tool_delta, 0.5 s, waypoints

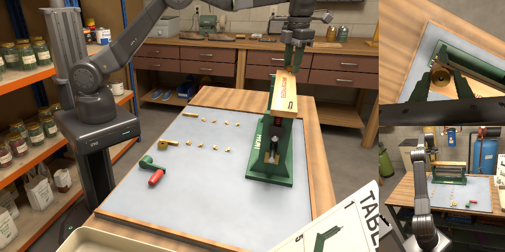R 327 230 834, 0 100 0, 20 0 -98, 41. Base. Camera 468, -1 47 88, 100 1 0

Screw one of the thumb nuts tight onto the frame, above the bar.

R500500499501499387500 B500500500
